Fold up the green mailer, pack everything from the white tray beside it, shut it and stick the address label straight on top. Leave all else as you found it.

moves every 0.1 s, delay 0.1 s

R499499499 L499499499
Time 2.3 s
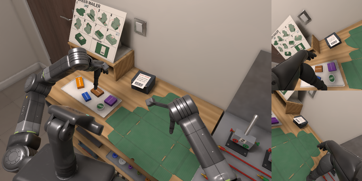C547 R538656358500600500532500595096t515488623i521606624m504606625r487607622l472604602e557628263 L456659418500600500468500405096t515512623i521394624m504394625r487393622l472396602e384655403

B498499495
B491498482
B482497465
B474496448
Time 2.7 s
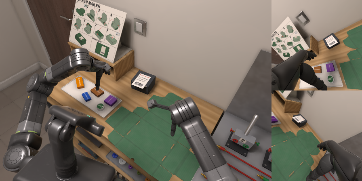C547 R540657353500600499535501594096t515488623i521606624m504606625r487607622l472604602e557628259 L460659416500600499465499406096t515512623i521394624m504394625r487393622l472396602e387655403

R498497495 B468494437
B465494431
B465494431
B467495434
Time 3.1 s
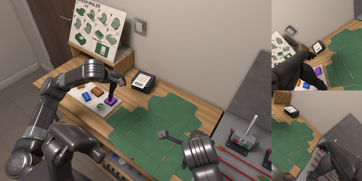C547 R547656318499600500551500586096t515488623i521606624m504606625r487607622l472604602e548628227 L480658395500600500449500414096t515512623i521394624m504394625r487393622l472396602e404655397

B473495446
B480496459
B489498477
hold
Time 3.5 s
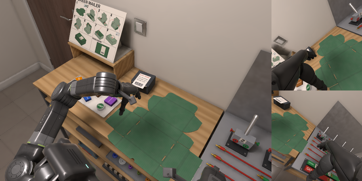C547 R549656292500600500563500578096t515488623i521606624m504606625r487607622l472604602e535627198 L494658377500600500437500422096t515512623i521394624m504394625r487393622l472396602e421656389

hold
hold
hold
hold
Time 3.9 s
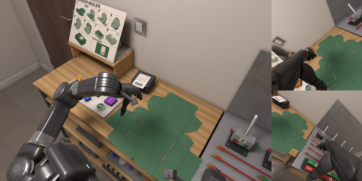C547 R549656292500600500564501577096t515488623i521606624m504606625r487607622l472604602e533627196 L494659377500600499437499423096t515512623i521394624m504394625r487393622l472396602e422656389

hold
L498499500
hold
hold
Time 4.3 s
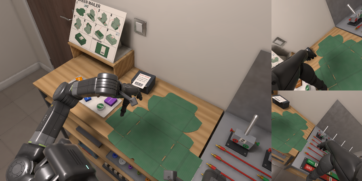C547 R549656291500600500564500577096t515488623i521606624m504606625r487607622l472604602e533628196 L494659377500600500437500423096t515512623i521394624m504394625r487393622l472396602e422655388

hold
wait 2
R500499498500501500500
R502500495501502501500
R505502492502503501500
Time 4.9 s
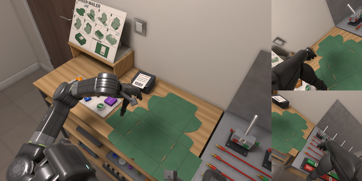C547 R549656291499600500564500577096t515488623i521606624m504606625r487607622l472604602e533628196 L494659377500600500437500423096t515512623i521394624m504394625r487393622l472396602e422655388

R508504488503505502500e502513489
R510506486504506503500e501517487
R511508484505507504500e502521485
R511511483505507505500e505527485
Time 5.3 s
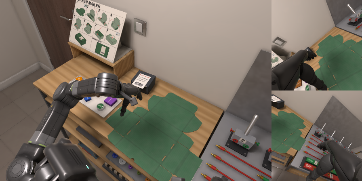C547 R553658287496600505569499572096t515488623i521606624m504606625r487607622l472604602e534632192 L494659377500600500437500423096t515512623i521394624m504394625r487393622l472396602e422655388

R511513484506507505500e507531485
R510517486506507506500e509534487
R508519490506506507500e510536490
R506522494506505508500
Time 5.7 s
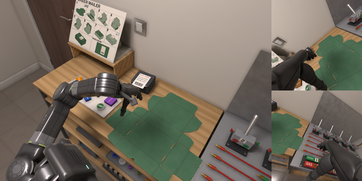C547 R557664281489599513575499566096t515488623i521606624m504606625r487607622l472604602e537644186 L494658377500600500437500423096t515512623i521394624m504394625r487393622l472396602e422655389

R503524500506504507500
R499525506505502507500e519542505
R494524513504500507500e522540512
R490522519504498506500e524537519
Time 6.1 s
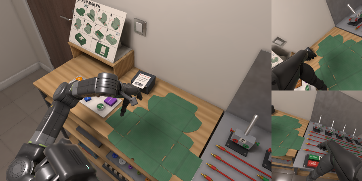C547 R558673282480596522578502562096t515488623i521606624m504606625r487607622l472604602e542660185 L494658377500600500437500423096t515512623i521394624m504394625r487393622l472396602e422656389

R485521525503496504500
R481517530502494502500e527530531
R477514533501493501500e528523539
R473510535500492499500e526514541
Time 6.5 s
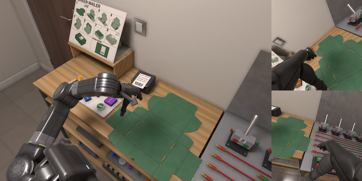C547 R553681292474594524574504567096t515488623i521606624m504606625r487607622l472604602e551673193 L494658377500600500437500423096t515512623i521394624m504394625r487393622l472396602e422655389

R470507535499492497500e524506542
R469503534499491494500e521498545
R469502531499491492500e518495544
R469501528498492491500e515488543
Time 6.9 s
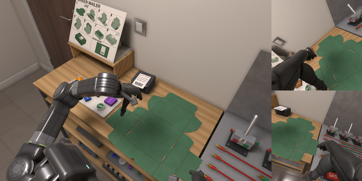C547 R542684305476595520567501575096t515488623i521606624m504606625r487607622l472604602e560676209 L494659377500600500437500423096t515512623i521394624m504394625r487393622l472396602e422655389

R470499525498493490500e512483541
R472498521498494489500e508477537
R475498517498494488500e505477534
R479498514498495488500e503477529
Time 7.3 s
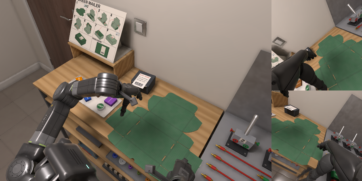C547 R532685314487598515559495580096t515488623i521606624m504606625r487607622l472604602e565670225 L494659377500600500437500423096t515512623i521394624m504394625r487393622l472396602e422655389

R482498512498496489500e501477526
R485499509499497490500e499479521
R488498507499497491500e498482518
R491498505499498493500e497484514
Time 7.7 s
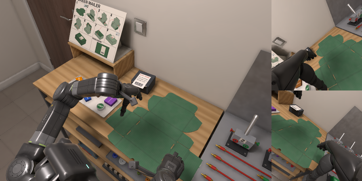C547 R526684318501599513554489583096t515488623i521606624m504606625r487607622l472604602e566661235 L494659377500600500437500423096t515512623i521394624m504394625r487393622l472396602e422655388

R493498503499499495500
R495499501500499497500
R497499500
R499499500500500499500
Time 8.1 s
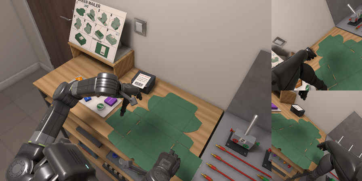C547 R524684319507599512552486584096t515488623i521606624m504606625r487607622l472604602e565657239 L494659377500600500437500423096t515512623i521394624m504394625r487393622l472396602e422655388

hold
hold
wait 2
R498499499
R498498499
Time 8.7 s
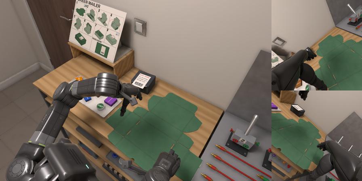C547 R525684319507599512552486584096t515488623i521606624m504606625r487607622l472604602e565657240 L494659377500600500437500423096t515512623i521394624m504394625r487393622l472396602e422655388

hold
hold
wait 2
Li499500500m500510500r500504501
Li497500500m500534493r500524499l501512505
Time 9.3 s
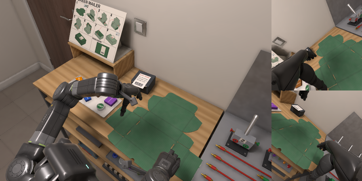C547 R524684319507599512552486584096t515488623i521606624m504606625r487607622l472604602e565656240 L494659377500600500437500423096t515512623i521394624m504394625r487393622l472396602e422655388

Li495500500m501555471r501558481l505543504
Li495500500m502549457r502559455l507563480
Lm502526462r502538451l505550456
Lr501511468l503522458
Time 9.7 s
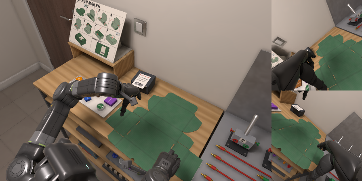C547 R524684319507599512552486584096t515488623i521606624m504606625r487607622l472604602e565656240 L494659377500600500437500423073t515512623i516395624m505453590r489457590l478453596e422655388

Lm500502493r501501489
Lm500501495l500498493
Lm500500496r501500498l500499496
Lr500500498
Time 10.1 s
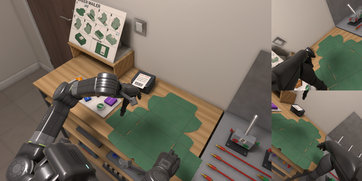C547 R524684319507599512552486584096t515488623i521606624m504606625r487607622l472604602e565656240 L494659377500600500437500423072t515512623i515395624m506457576r490460570l479461562e422655388

Lr500499496
Ri499500500m500495500r500499500
Ri497500500m500471496r500482501l500495503 Lr500500498
Ri495500500m501447477r501452490l503467506 Lr500500499
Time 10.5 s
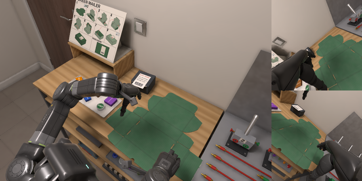C547 R524684319507599512552486584096t515488623i521606624m504603625r487606622l472604602e565656240 L494659377500600500437500423072t515512623i515395624m506456575r490460567l479461560e422655388

Ri495500500m502448460r502438461l507440489
Rm502469456r502456449l507443460
Rm501489471l502471455
Rr501498481
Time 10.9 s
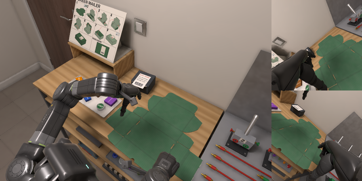C547 R524684319507599512552486584072t515488623i515605624m506545581r489540579l478538580e565656240 L494659377500600500437500423072t515512623i515395624m506456575r490460566l479461560e422655388

Rl501501489
Rr500500495l501500495
hold
Ri500498501r500500499l500500499 Li500502501
